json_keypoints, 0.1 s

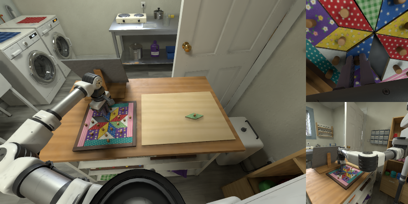R 752 111 856, 0 1 -100, -83 56 0, 11. Base. Camera 246 -22 1433, 65 -19 -74, -28 -96 0
{"arm": {"points": [751.7, 109.9, 976.2, 765.0, 101.9, 856.1, 739.0, 119.6, 856.2]}, "base": [0.0, 0.0, 0.000]}

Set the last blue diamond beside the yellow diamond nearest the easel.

{"arm": {"points": [752.6, 109.8, 972.2, 761.4, 104.8, 852.2, 744.5, 116.2, 852.2]}}
